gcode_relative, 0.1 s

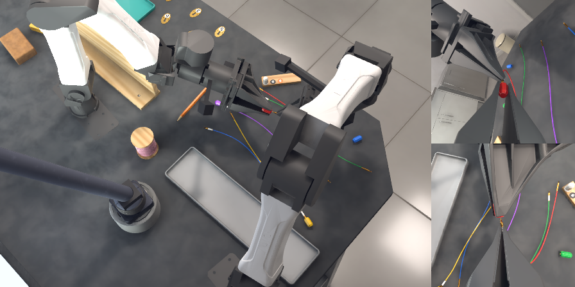R 342 -79 118, -33 46 -82, 83 56 -2, 2. L 322 -51 117, 51 -82 -27, -47 0 -88, 11. Camera -44 -473 1073, 22 40 -89, 77 -64 -9

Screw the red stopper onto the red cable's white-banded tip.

T1 G91 G1 X0.0 Y0.0 Z0.0 A0.0 B0.0 C0.0 S0.0
T2 G91 G1 X0.7 Y-0.6 Z0.0 A0.0 B0.0 C0.0 S8.0
